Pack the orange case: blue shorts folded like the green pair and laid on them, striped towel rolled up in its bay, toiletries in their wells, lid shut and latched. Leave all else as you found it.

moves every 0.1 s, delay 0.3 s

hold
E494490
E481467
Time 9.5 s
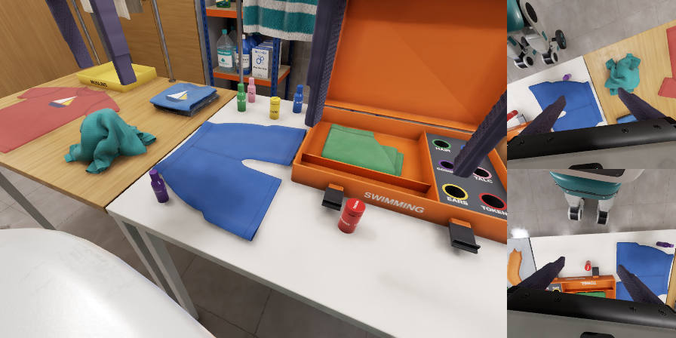C541 R533533298500600500419500558128e572481236 L436536356500600500418500558128e402484290 E535541

E465441
E457428
E462436
hold
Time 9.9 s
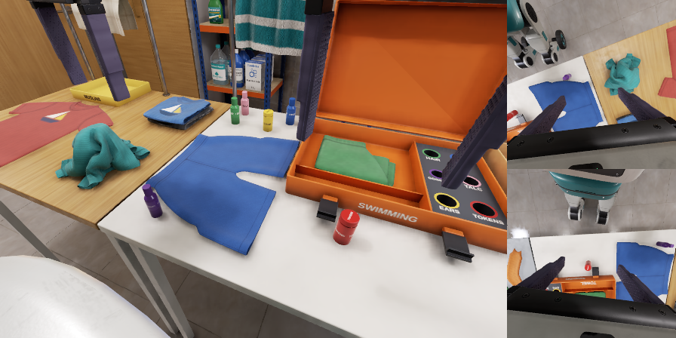C539 R531534299500600500417500556128e572482238 L432537353500600500417500556128e400485287 E534539

hold
hold
hold
hold
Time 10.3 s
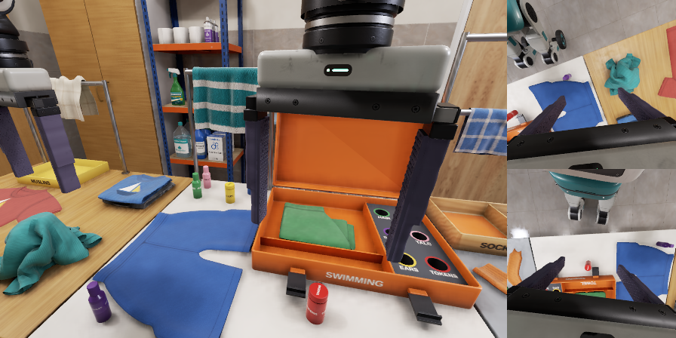C523 R519541301500600500409500542128e570488247 L413543339500600500409500541128e392491268 E525523

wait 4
L499501499500499498500
L497502498500499497500
L496503497501499496500
L496504496501499495500
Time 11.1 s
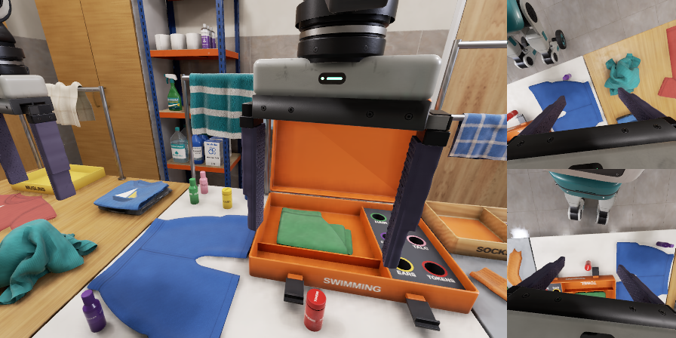C522 R518541301500600500409500541128e569488248 L412544337500600500408500540128e391492267 E524522

L496505496501499493500e485516496
L497506496500498492500e482521497
L498507496500499491500e483522497
L500509496501500490500e483524497
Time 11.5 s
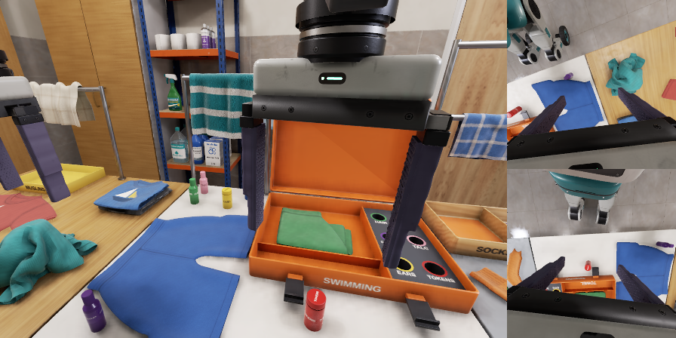C522 R518541301500600500409500541128e569488248 L410545336508600501408506539128e388495265 E524522

L503510497501500489500e483527498
L507510498500501489500e484530501
L511510499500502488500e485533505
L515510500501503488500e487535507
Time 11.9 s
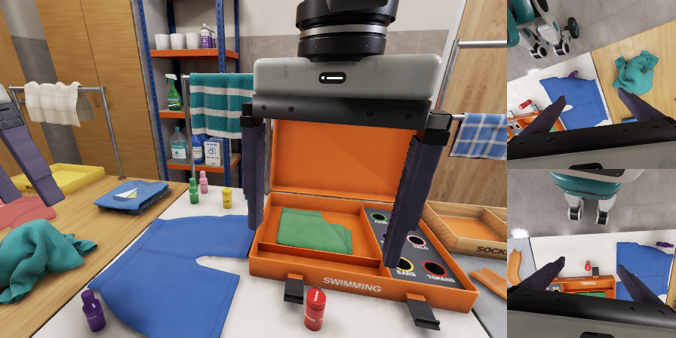C522 R518541301500600500409500541128e569488248 L409549334523597503409520538128e380505263 E524522

L520509501501505488500e490536511
L525507502501507488500e494536516
L532506506503511488500e498538521
L543507514508516487500e503538529
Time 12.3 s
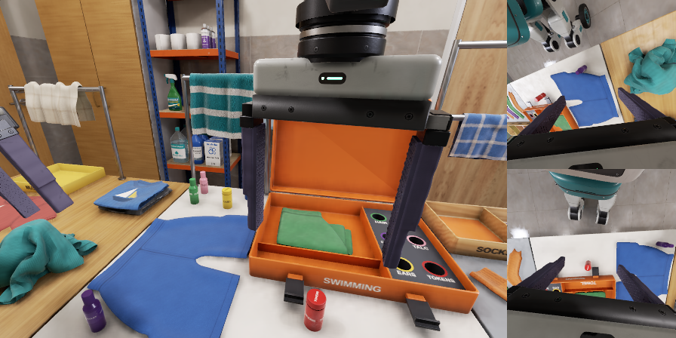C522 R518541301500600500409500541128e569488248 L414553334538592503415534540128e373520264 E524522

L554510523514522487500e509534536
L563514529519527488500e517531541
L568516528521529489500e522527543
L568514521519528492500e526518542
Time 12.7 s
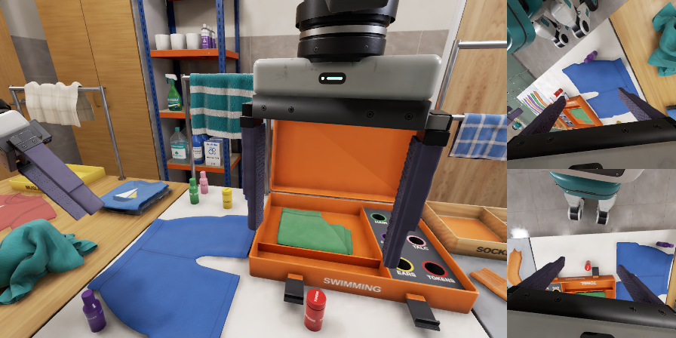C522 R518541301500600500409500541128e570488248 L432557339558581501435546561128e372537274 E524522

L563511514516526496500e529507539
L559507508515524499500e530499535
L556505504515523501500e530492531
L553504501515523502500e531487528
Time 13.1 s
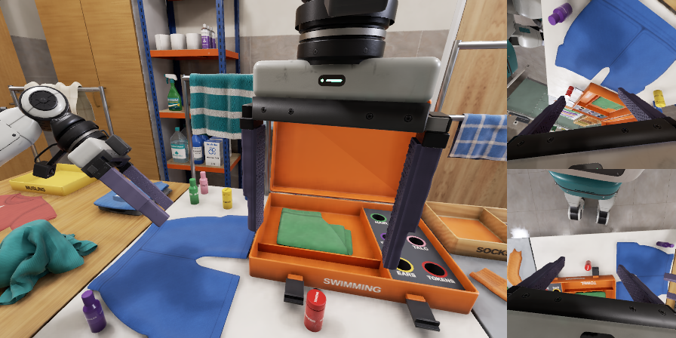C522 R518541301500600500409500541128e570488248 L462563349568573494476530592128e382549293 E524522

Re501499500 L550502500516522504500e532481524
L546500499517521506500e533477521
L540499499518520508500e533473517
L533499500517518509500e529470511
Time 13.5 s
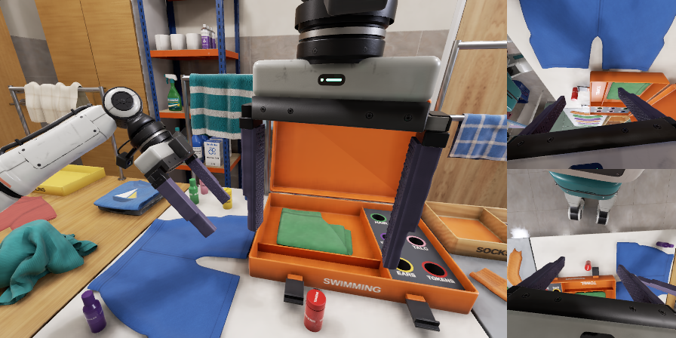C522 R518541301500600500409500541128e569488248 L487566351562577486512508599128e397546308 E524522

L524499500515516510500e529468508
L514499501512513512500e525468503
L503499502508510514500e525469501
L495498503505506515500e524472499
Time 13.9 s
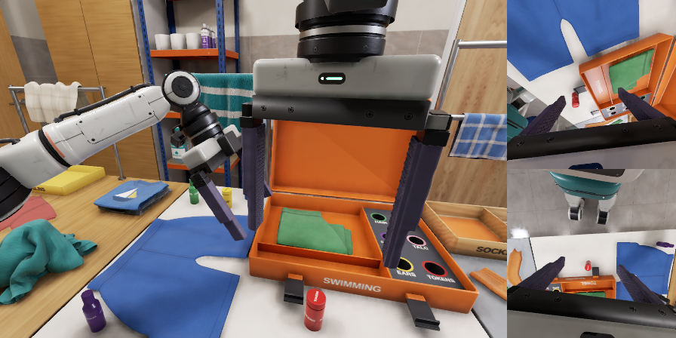C522 R518541301500600500409500541128e569488248 L503565350547588491542487590128e412534316 E524522

L490496504504503515500e520474496
L487494503503502514500e518476495
L486492503502501513500e517478494
L487491503502500511500e515481494
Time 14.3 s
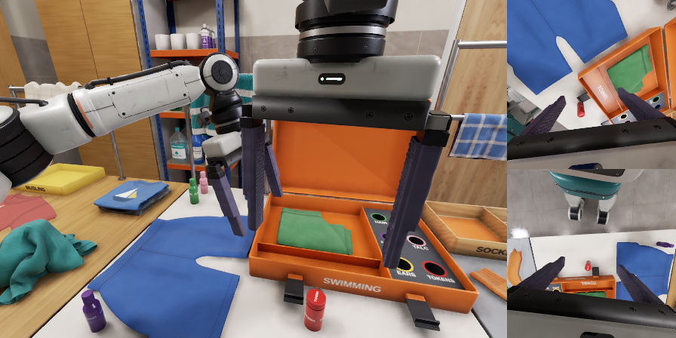C522 R518541301500600500409500541128e569488248 L504564351526597496557488581128e423520317 E524522

L489490503502499509500e512485495
L491491503502499507500e510488496
L493493502501499506500e507490495
L495496501
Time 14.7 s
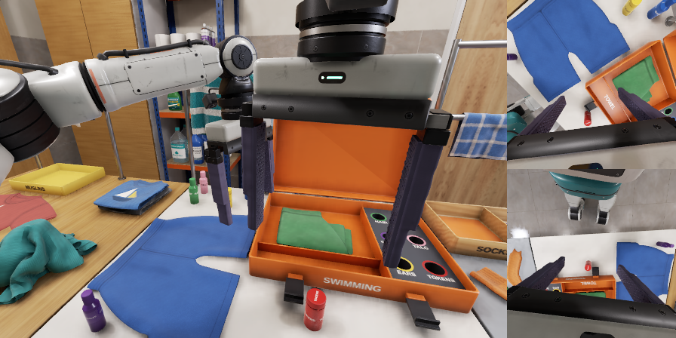C522 R518541301500600500409500541128e569488248 L499561353509600498560496580128e431510315 E524522

L498498500500500502500
L499500500
hold
hold
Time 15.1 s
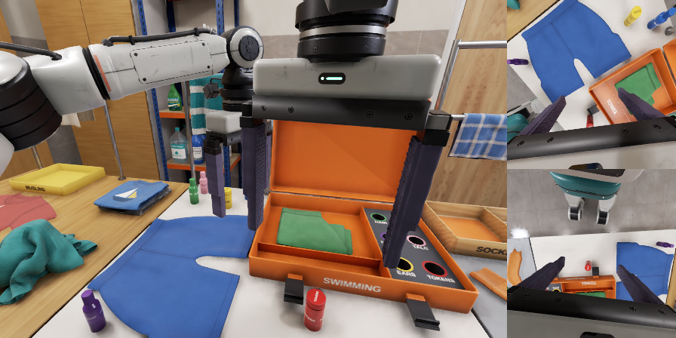C522 R518541301500600500409500541128e569488248 L495558353501600500559500581128e434506313 E524522

hold
L500500500 B500500504
B500500512
B500500522
R499500500 L499500500 B500500531
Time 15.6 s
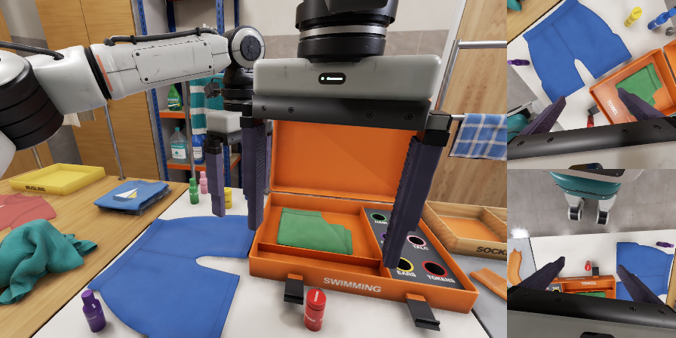C522 R518541301500600500409500541128e569488248 L495558353500600500559501581128e435506313 E524522

B500500540
L499500500 B500500548
B500500554
B500500560
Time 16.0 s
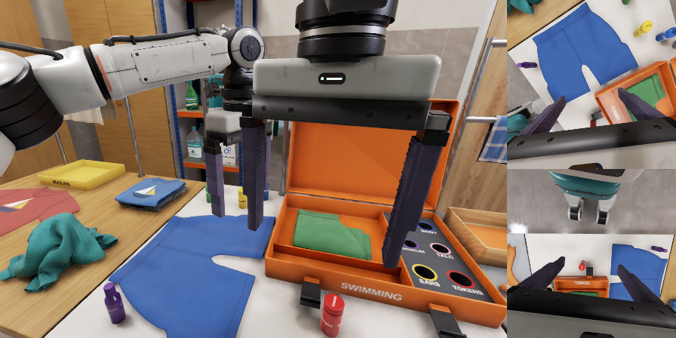C522 R518541301500600500409500541128e570488247 L495558353500600500559501581128e436506314 E524522

R499500500 B500500567
L499500500 B500500572
B500500575
B500500576
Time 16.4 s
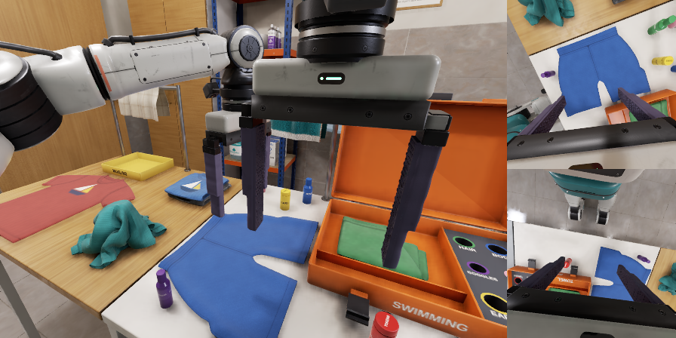C522 R518541301500600500409500541128e570488246 L495558353500600500559500581128e437506315 E524522

B500500578
B500500579
B500500578
B500500575
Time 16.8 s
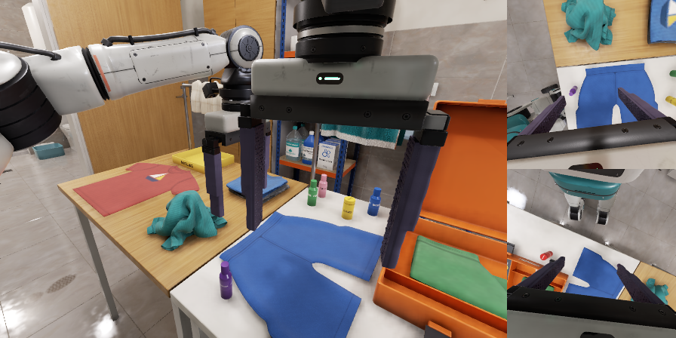C522 R518541301500600500409500541128e570488246 L495558353500600500559500581128e437506315 E524522

B500500572
B500500568
B500500563
B500500557
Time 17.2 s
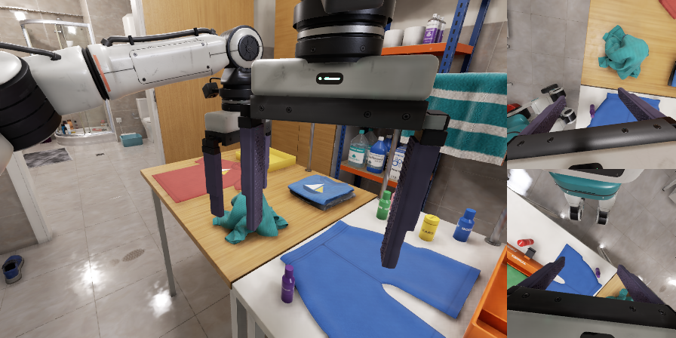C522 R518541301500600500409500541128e570488246 L495558353500600500559500581128e437506315 E524522

B500500549
R501500500 L501500500 B500500542
B500500534
B500500525
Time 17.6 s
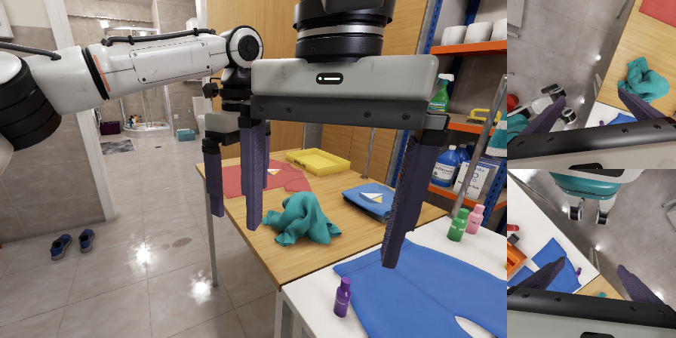C522 R518541301500600500409500541128e570488247 L495558353500600500559500581128e436506314 E524522

B500500515
R501500500 L502500500 B501500506
B508500501
B521500500
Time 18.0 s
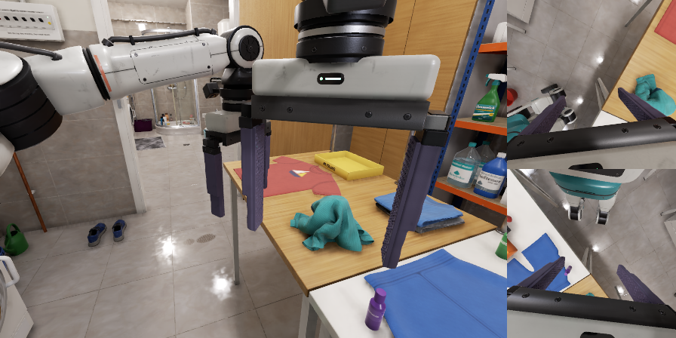C522 R518541301500600500409500541128e569488248 L495558353500600500559500581128e435506313 E524522

L500501502500500500500 B531500500
B531500500
B519500500
hold
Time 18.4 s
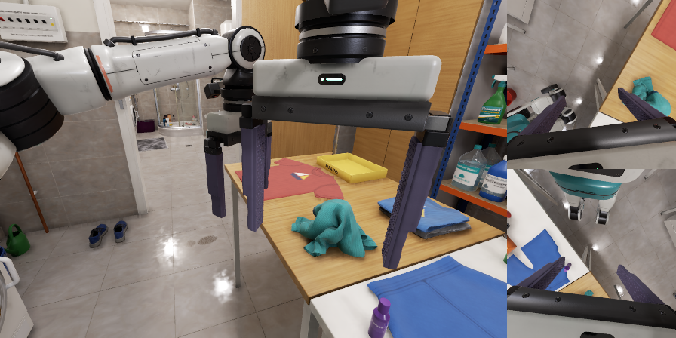C522 R518541301500600500409500541128e570488249 L496558354500600500559500581128e435506314 E524522

L499498497
B500500500
B503500500
B504500500
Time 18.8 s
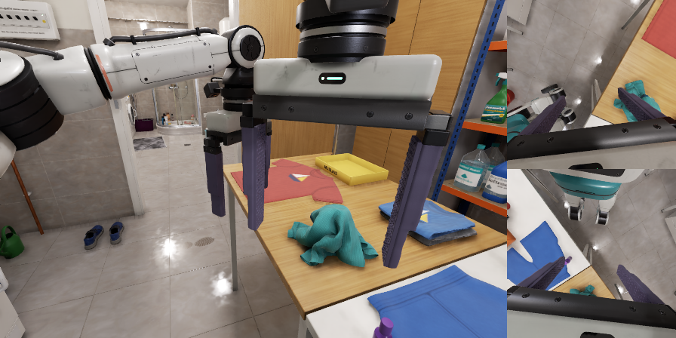C522 R518541301500600500409500541128e570488249 L495558353500600500559500581128e435506313 E524522

B504500500
B505500500
B507500500
B508500500
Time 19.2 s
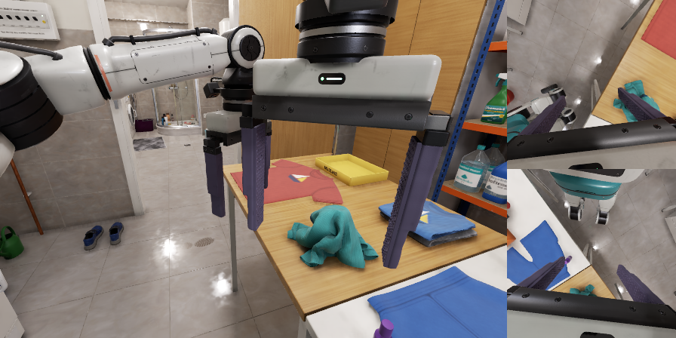C522 R518541301500600500409500541128e569488248 L495558353500600500559500581128e434506313 E524522

B508500500
B508500500
B508500500
B509500500
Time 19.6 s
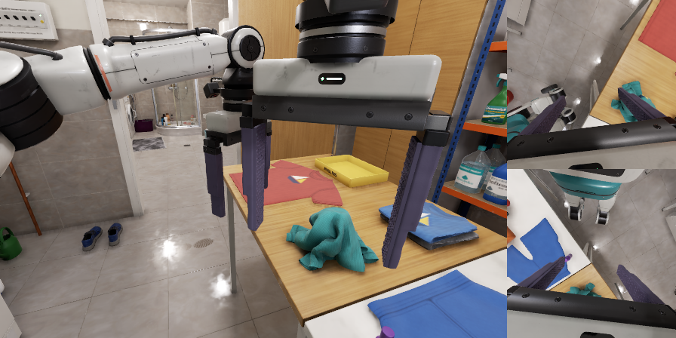C522 R518541301500600500409500541128e569488248 L495558353500600500559500581128e434506313 E524522

B509500500
B510500500
B510500499
B510500499
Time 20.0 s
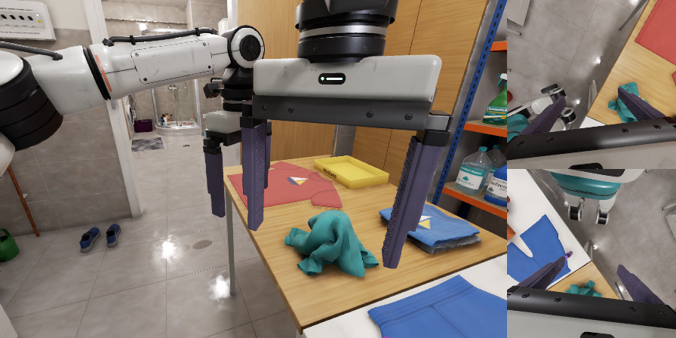C522 R518541301500600500409500541128e569488248 L495558353500600500559500581128e434506313 E524522

B511500500
B511500501
B510500500
B510500500
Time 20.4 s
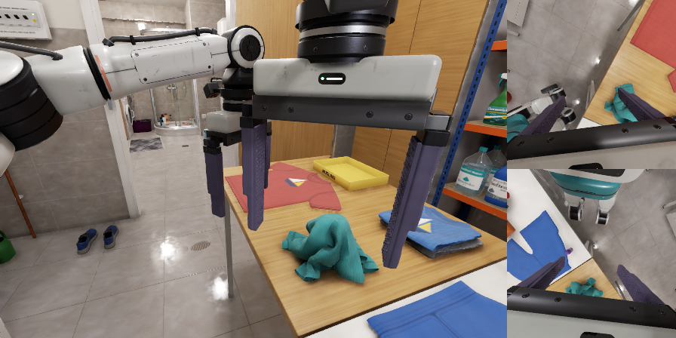C522 R518541301500600500409500541128e569488248 L495558353500600500559500581128e434506313 E524522

B510500500
B510500500
B509500500
B509500500
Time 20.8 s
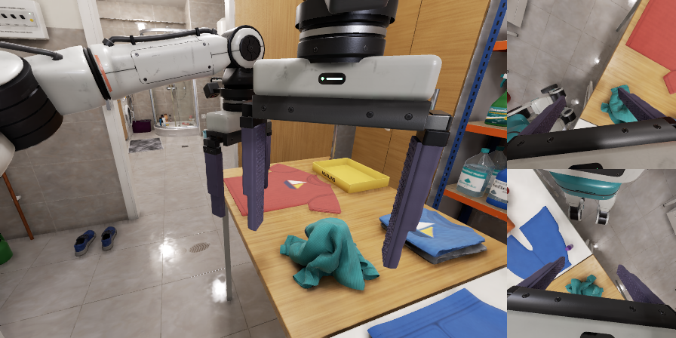C522 R518541301500600500409500541128e569488248 L495558353500600500559500581128e434506313 E524522

B508500500
B508500500
B507500500
B507500500
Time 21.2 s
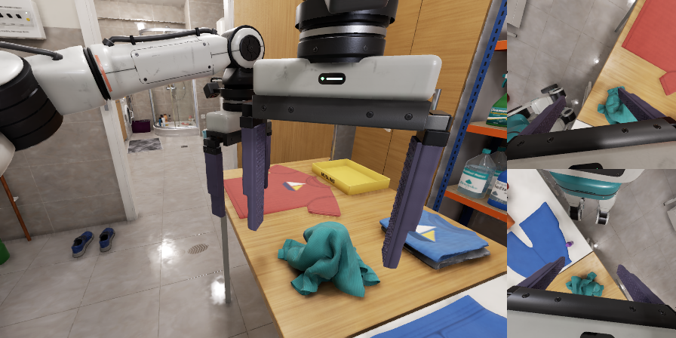C522 R518541301500600500409500541128e569488248 L495558353500600500559500581128e434506313 E524522

B506500500
B505500500
B504500500
hold
